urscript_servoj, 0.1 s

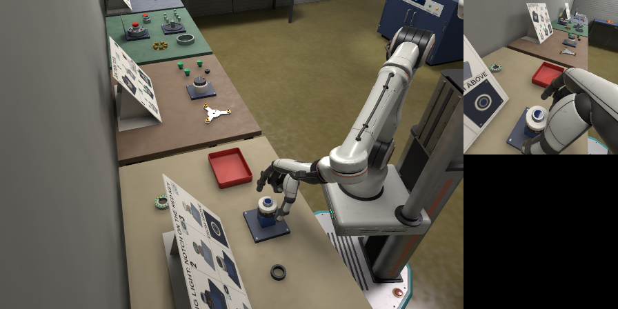R joints -53 -12 129 -72 86 125, 438 202 121, 41 16 -90, 37 -93 0, 71, tips 21 3 177, 21 127 178, 9 62 106, -14 57 94, -30 56 84. Torso joints 405. Base. Camera 553 853 904, 0 -74 -67, -100 2 -2
servoj([-0.9305, -0.2138, 2.2583, -1.2545, 1.4947, 2.1750])
rq_move(123)
set_thumb([0.021, 0.003, 0.177])
set_index([0.021, 0.127, 0.178])
set_middle([0.009, 0.062, 0.106])
set_ring([-0.014, 0.057, 0.094])
set_little([-0.030, 0.056, 0.084])
set_torso([0.405])
set_base([0.000, 0.000, 0.0000])

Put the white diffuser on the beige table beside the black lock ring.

servoj([-0.9309, -0.2066, 2.2714, -1.2513, 1.4741, 2.1990])
rq_move(153)
set_thumb([0.021, 0.015, 0.177])
set_index([0.021, 0.115, 0.178])
set_ring([-0.014, 0.057, 0.093])
set_base([0.000, 0.000, -0.0001])
